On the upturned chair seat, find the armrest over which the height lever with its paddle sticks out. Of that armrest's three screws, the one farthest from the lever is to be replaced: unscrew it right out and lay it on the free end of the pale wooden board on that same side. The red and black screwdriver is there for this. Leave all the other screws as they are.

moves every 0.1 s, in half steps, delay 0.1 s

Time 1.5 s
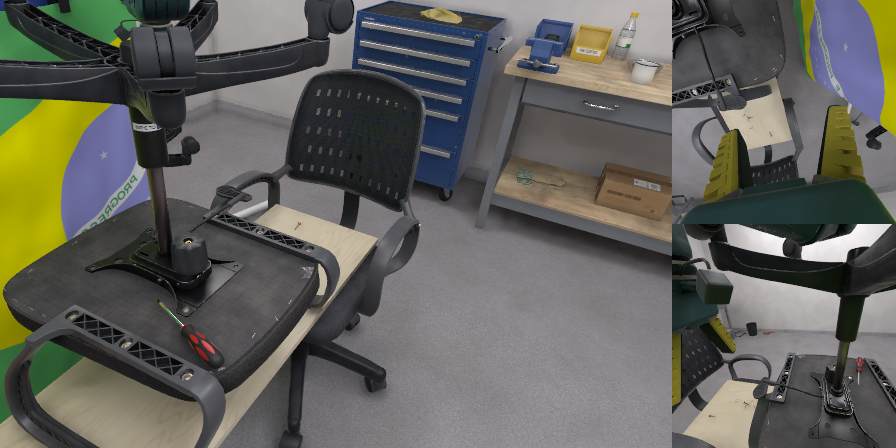C534 R404601537500600500411500545092e430537467

hold
R500494500
R500480500e500482500
R500464500e500464500
R500456502e500456500
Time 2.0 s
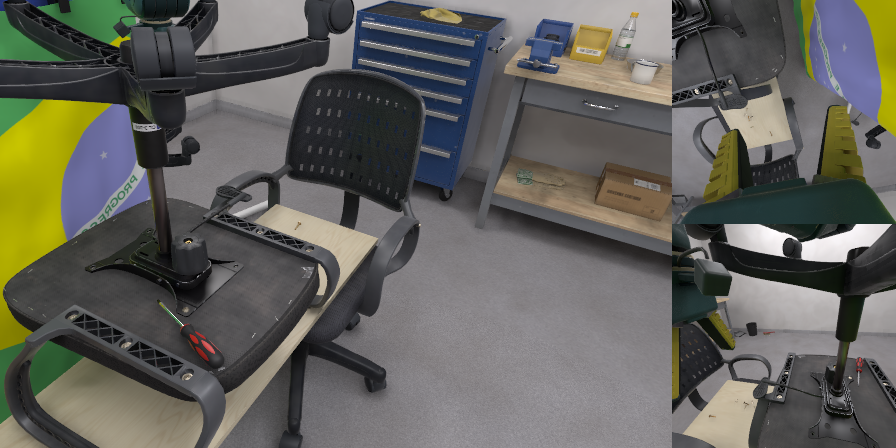C534 R404596537500600500411500545092e430533467

R500458500e500458500
R500466500e500460500
R500482500e500474500
hold
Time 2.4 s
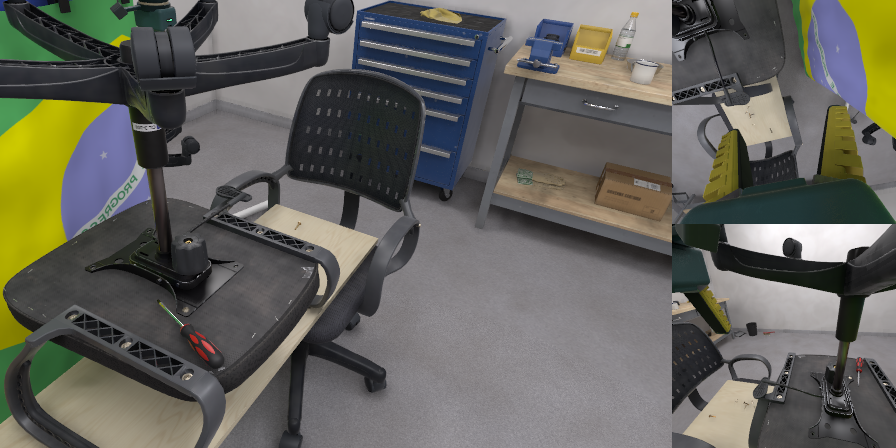C534 R404589537500600500411500545092e430525467

hold
hold
hold
R497492520500502500500
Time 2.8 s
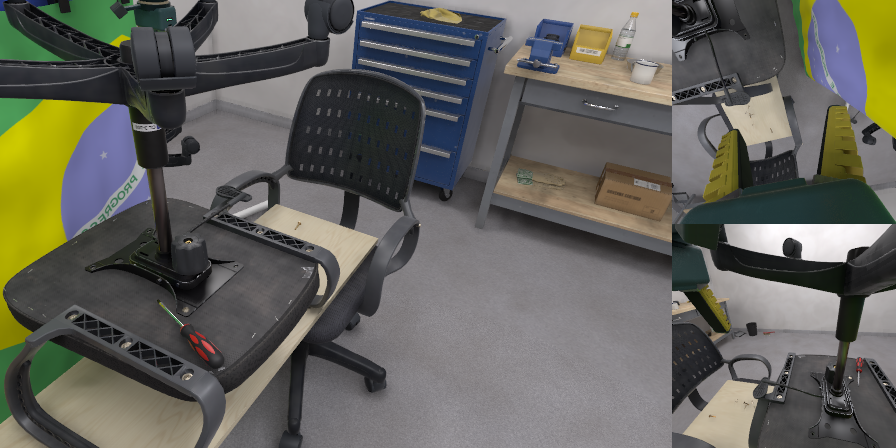C534 R404589537500600500411500545092e430525467

R493486543500504500500
R489478567500508500500
R491476578500510500500
R498470585500516500500
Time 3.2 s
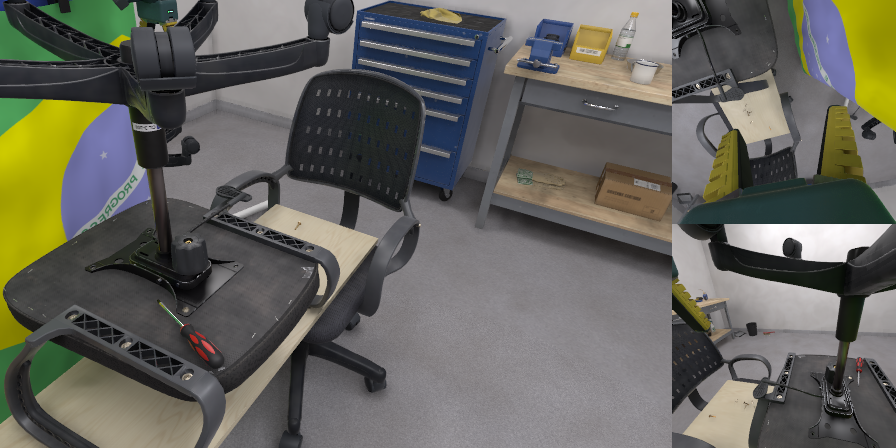C534 R402585550500600500413500549092e424517479

R511470577500522500500
R528466565502530500500
R546466554502540500500
R561464545500548500500
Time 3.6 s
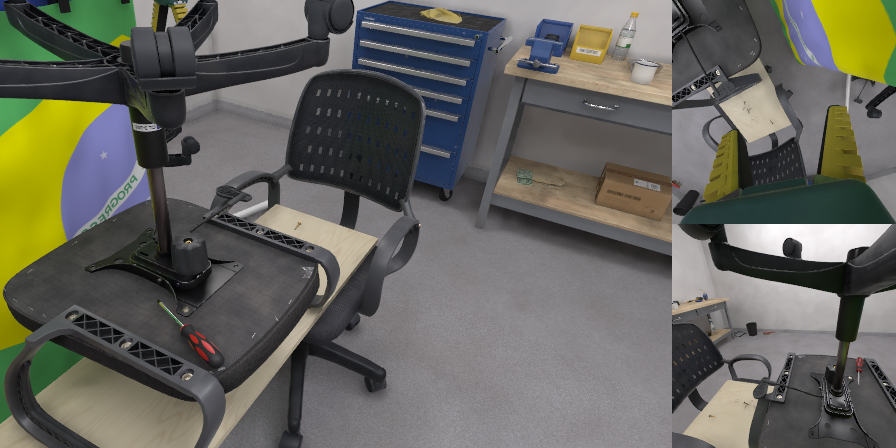C534 R408578565500600500427500568092e423505493

R573464537500552500500
R580464532500554498500
R582464530500556498500
R578462529500554500500
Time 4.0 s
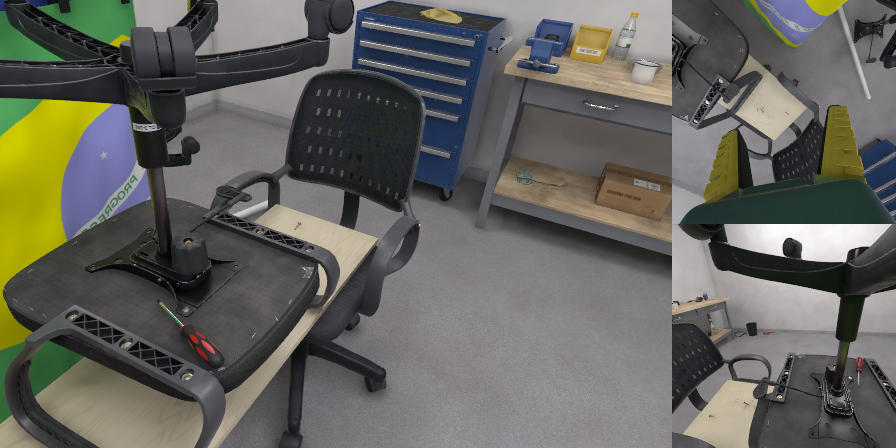C534 R425570573500600500461500592092e430501499

R571468526500550500500
R555474521500538500500
R538482515500526498500
R519490507500514498500
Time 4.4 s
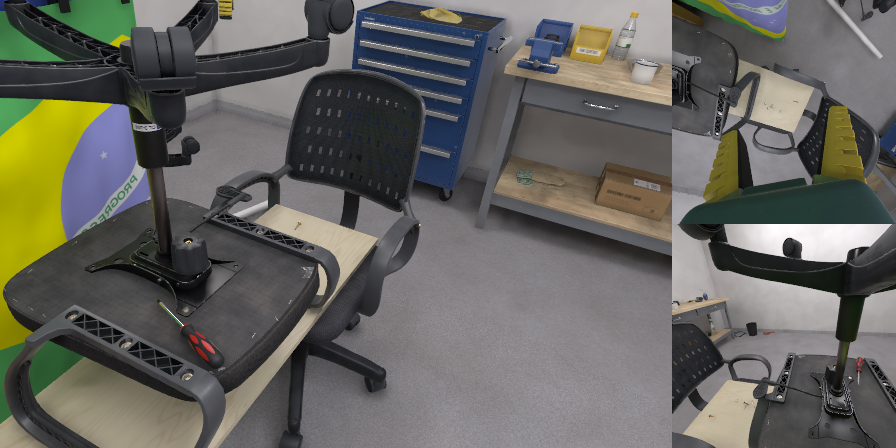C534 R437564577500600500490500600092e436497503

hold
hold
hold
B501500498
B502500494
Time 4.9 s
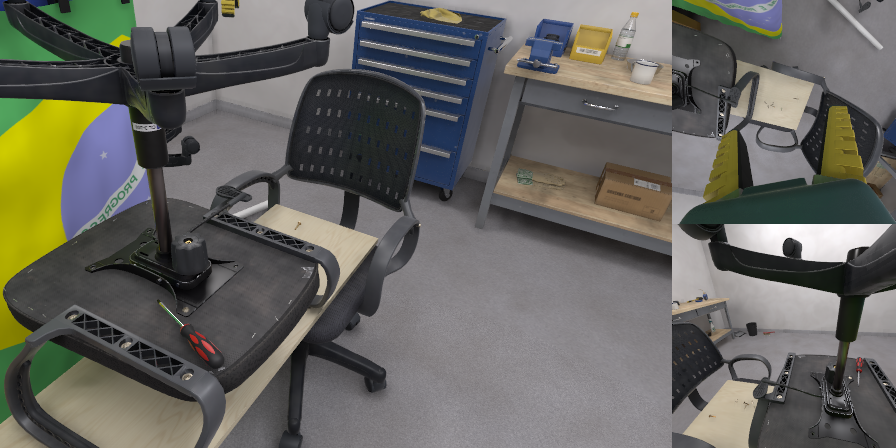C534 R438564578500600500492500600092e436497503

B504500488
B506500480
B509500473
B511501467
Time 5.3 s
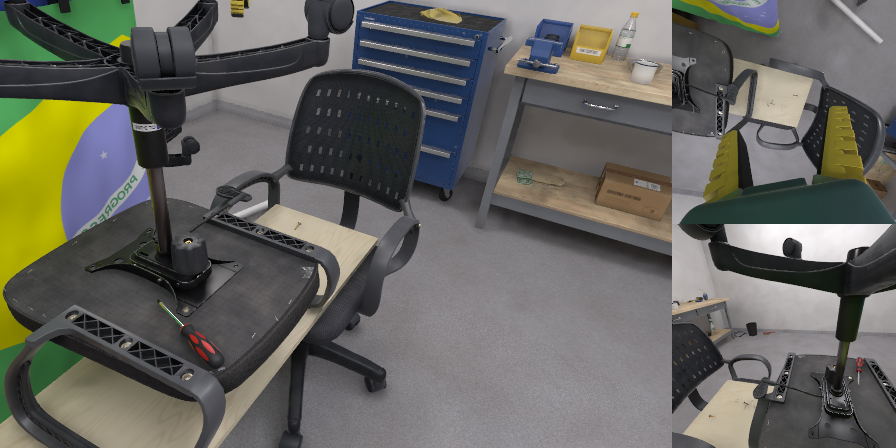C534 R445564580500600500497500600092e439497505

B514501461
B516501455
B519502450
B521503445
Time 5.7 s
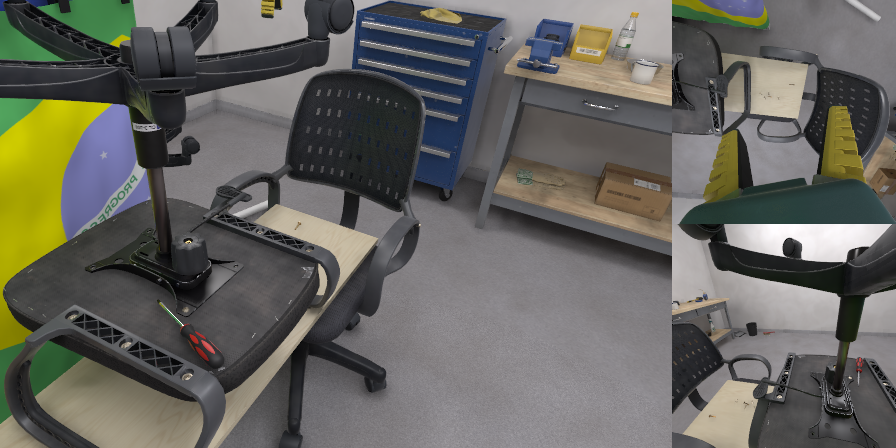C534 R469564586500600500512500599092e453497513

R502500500 B523505440
B525506435
B528508431
B529511427
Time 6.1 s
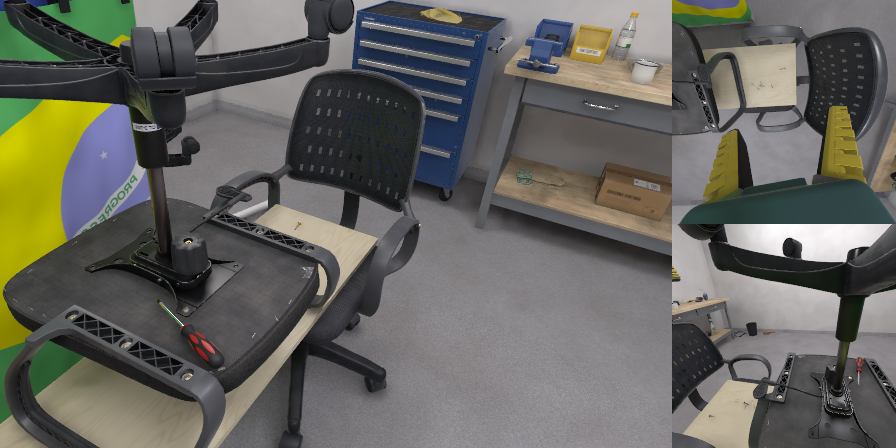C534 R497564589500600500528500596092e466497519

B530512424
B531514422
B531518420
B531520418
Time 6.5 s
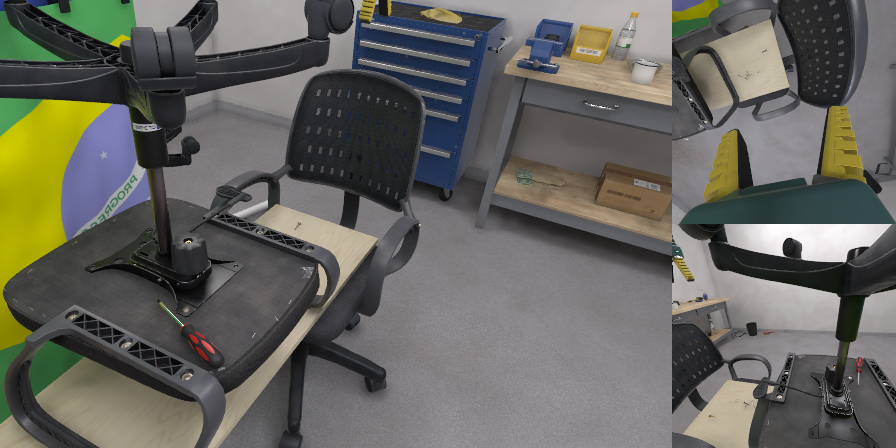C534 R539564589500600500553500585092e493497530

B531522417
B529525417
B527526418
B525527418
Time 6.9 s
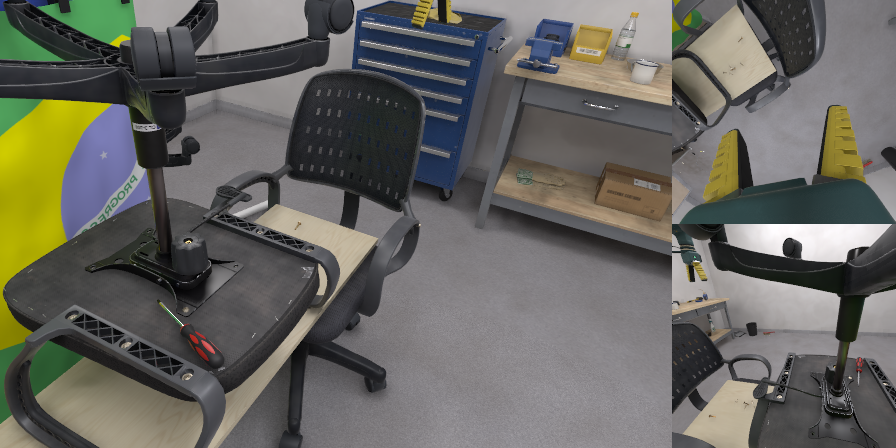C534 R570564582500600500570500571092e510497535

B523528419
B520529421
B517529423
B515527426
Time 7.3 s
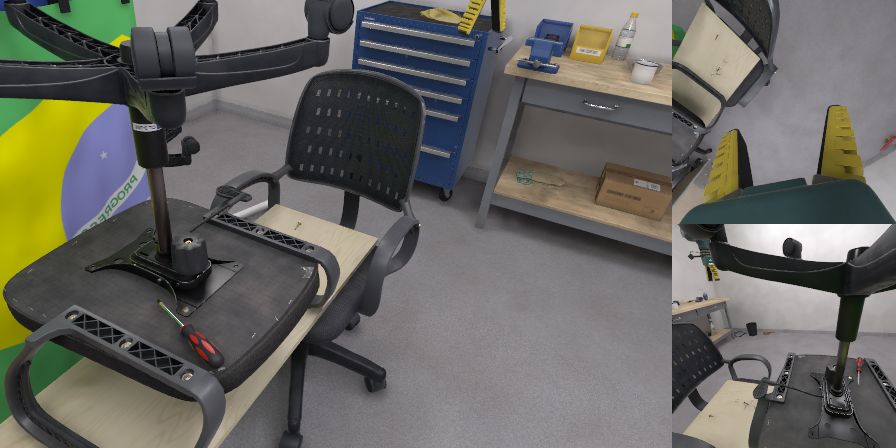C534 R601564567500600500587500549092e533497538

B513526430
B510525434
B508524438
B506522443
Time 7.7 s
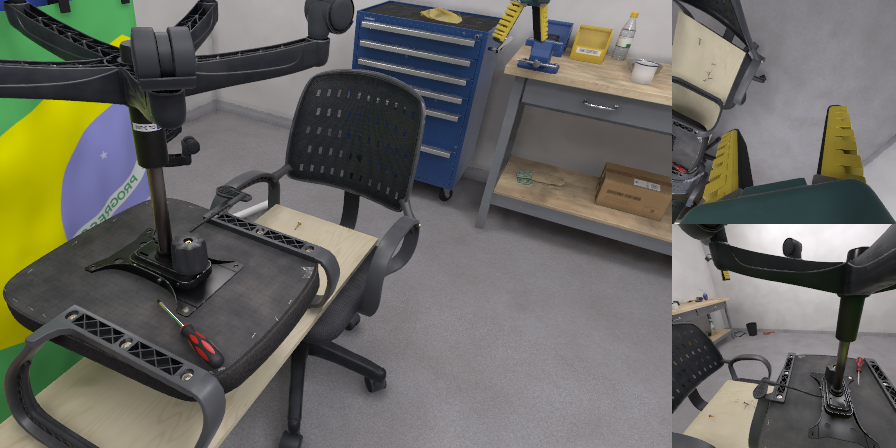C534 R616564553500600500595500532092e542497537

B504519448
B503516453
B502514459
B501512465
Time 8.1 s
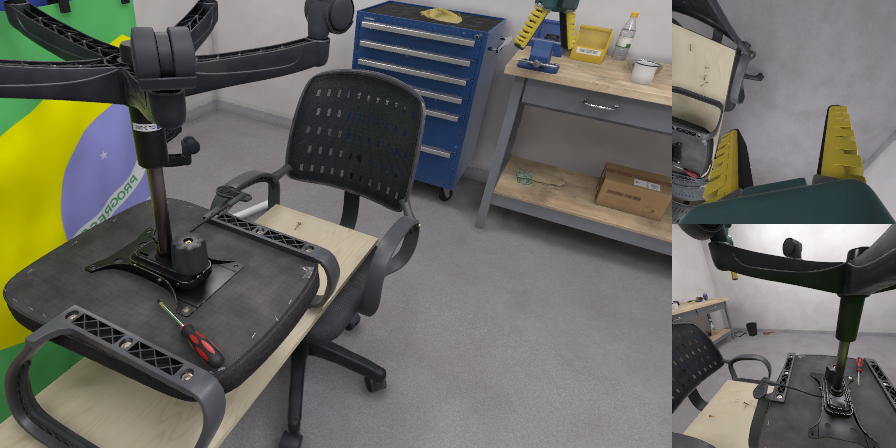C534 R626564538500600500599500515092e551497534

B501510471
B501508478
B500505485
B500503491
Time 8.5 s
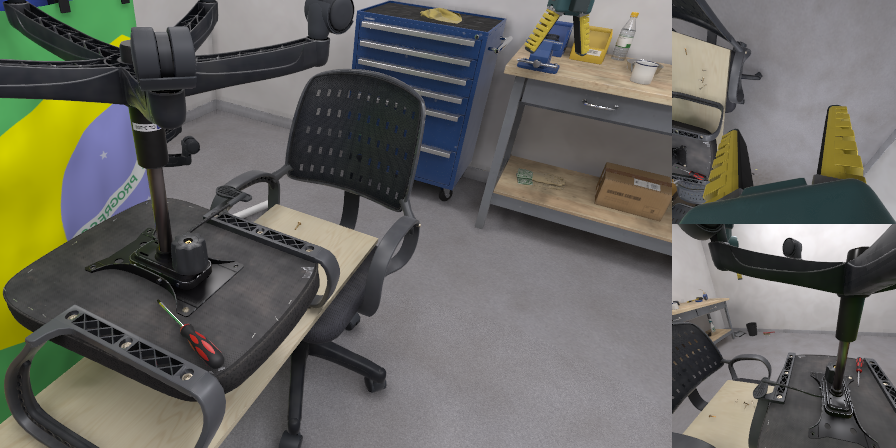C534 R628564531500600500600500509092e554497533

hold
hold
hold
hold
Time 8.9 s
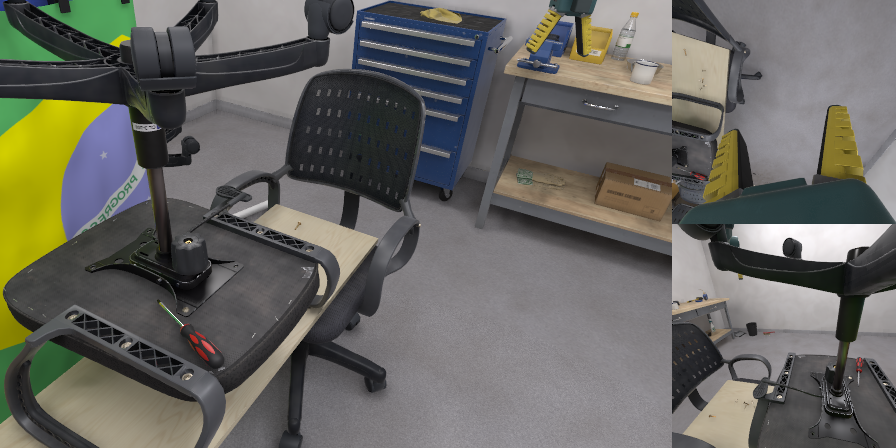C534 R629564530500600500600500508092e554497532

hold
R500506500
R500514500e500514500
R500520500e500526500
R500528500e500532500
R500532500e500534500
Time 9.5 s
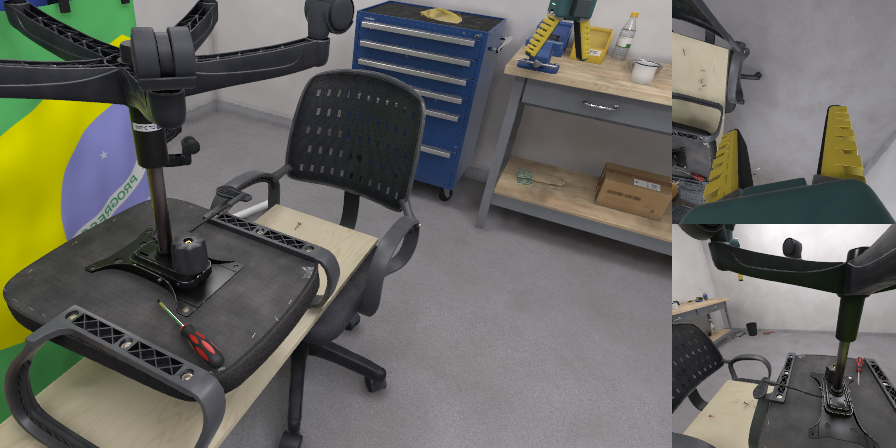C534 R629567530500600500600500508092e554501532

R498540500e500536500
R500548500e502536500
R502548500e502538500
R500544500e500542500
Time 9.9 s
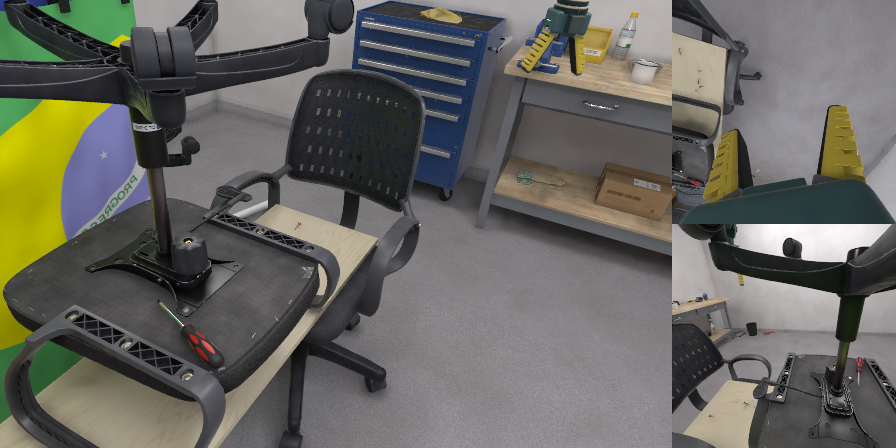C534 R629577530500600500600500508092e555509533

R500540500e500542500
R500542500e500540500
R500542500e500540500
R500538500e500540500
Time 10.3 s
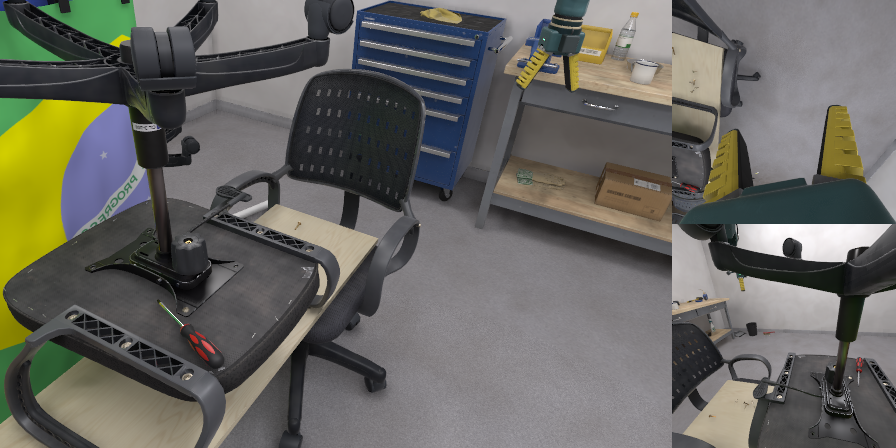C534 R629585530500600500600500508092e555516533

R500538500e500540500
R500538500e500540500
R500538500e500540500
R500540500e500540500
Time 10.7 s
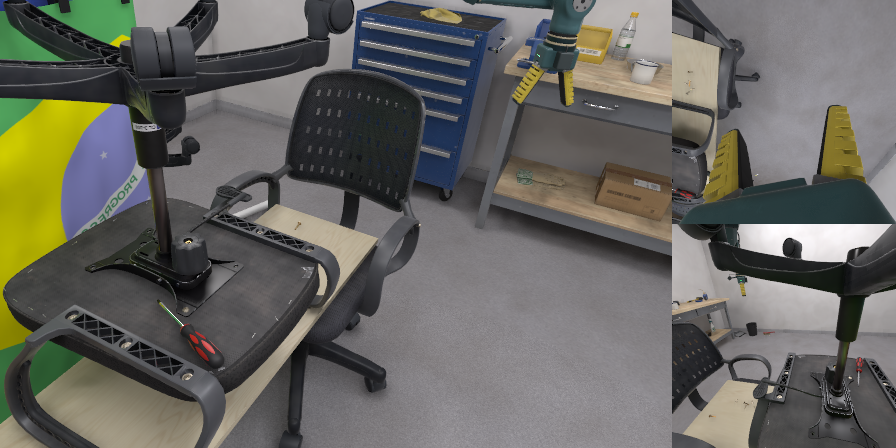C534 R629595530500600500600500508092e555527533

R500540500e500540500
R500538500e500540500
R500538500e500540500
R500538500e500540500
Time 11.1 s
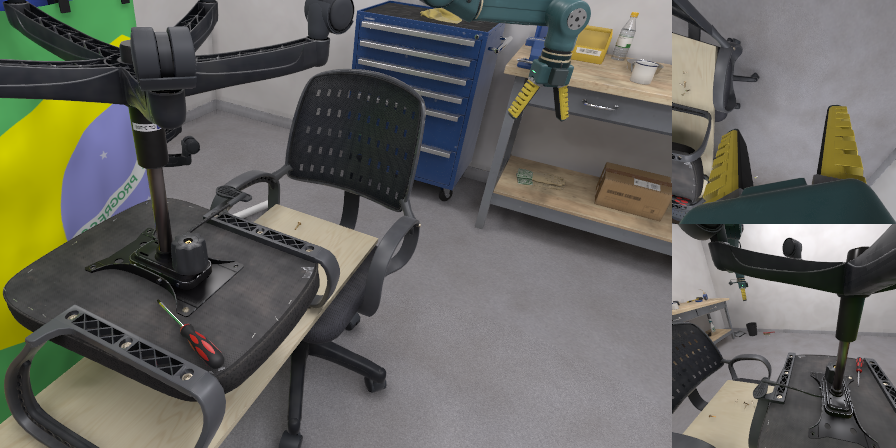C534 R629604530500600500600500508092e555536533

R500542500e500538500
R500540500e500538500
R500538500e500538500
R500536500e500538500
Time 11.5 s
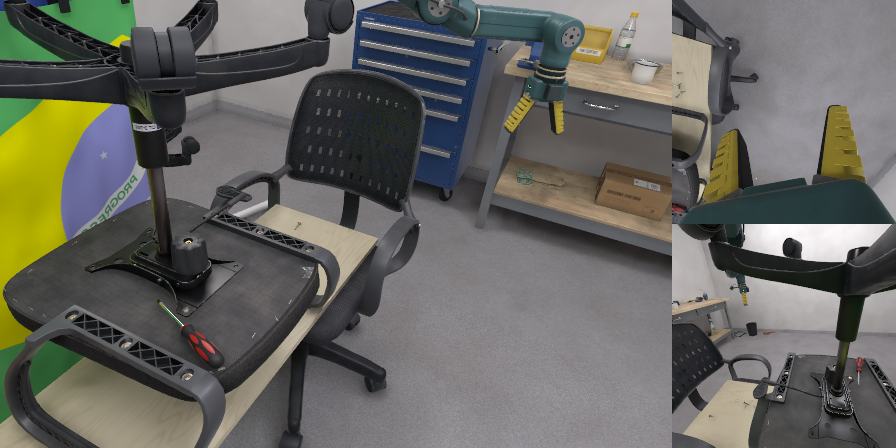C534 R629613530500600500600500508092e555544533

R500536500e500538500
R500536500e500538500
R500536500e500538500
R500538500e500538500
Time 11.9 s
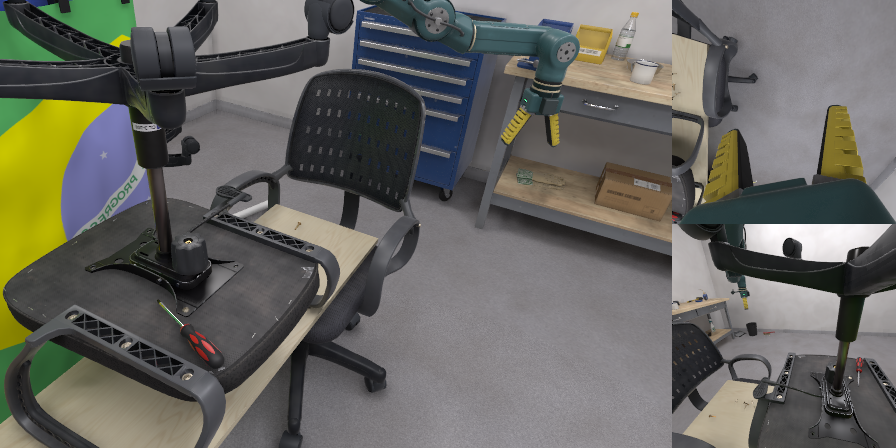C534 R629621530500600500600500508092e555553533

R500540500e500538500
R500536500e500538500
R500534500e500538500
R500536500e500538500
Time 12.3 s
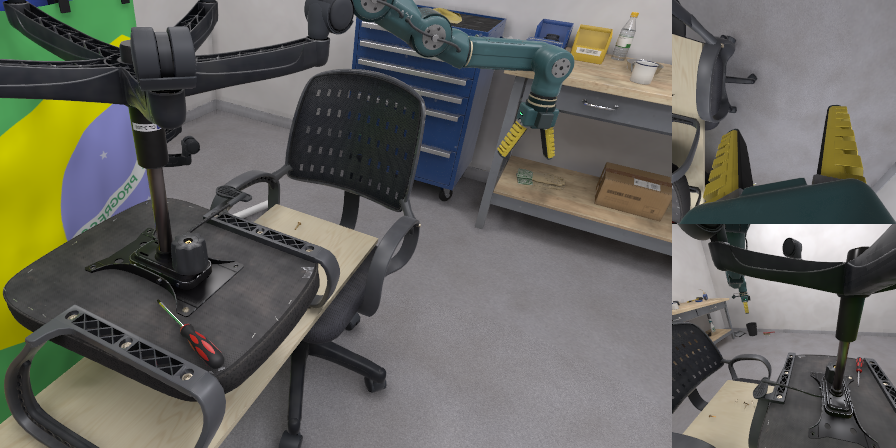C534 R629629530500600500600500508092e555561533

R500538500e500538500
R502540500e500538500
R502542500e500540500
R500542500e500542500
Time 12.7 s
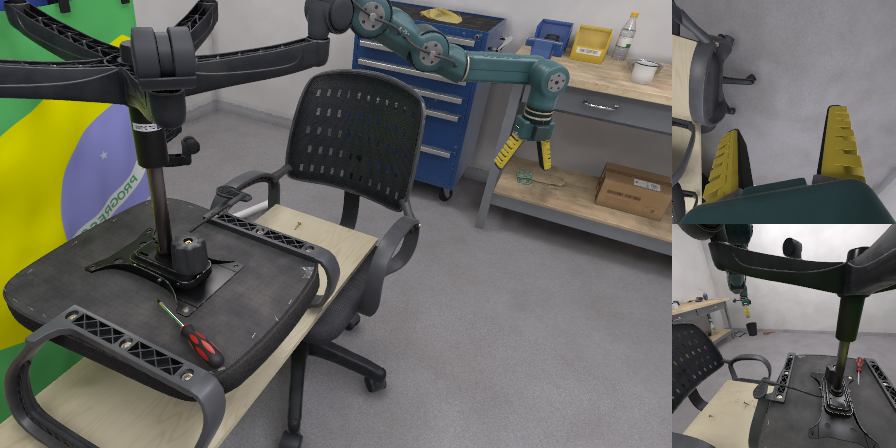C534 R629638530500600500600500508092e555570533

R498538500e498544500
R500530500e498542500
R500524500e498536500
R500516500e500522500
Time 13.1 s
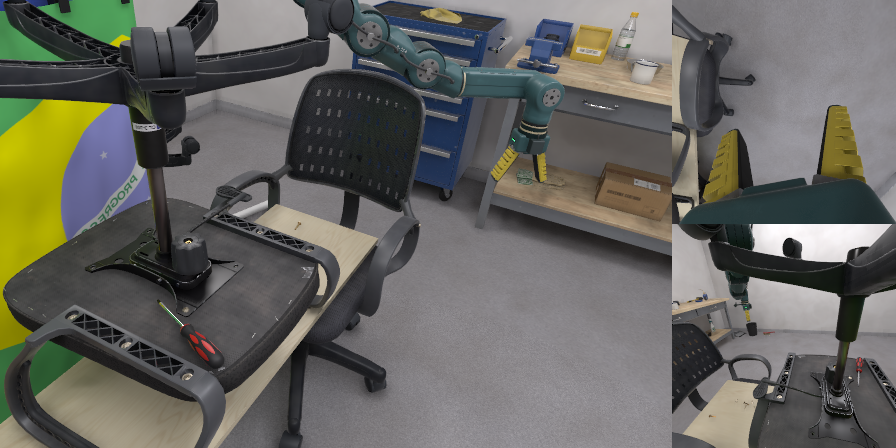C534 R629645530500600500600500508092e554579532

R500508500e500508500
hold
hold
hold
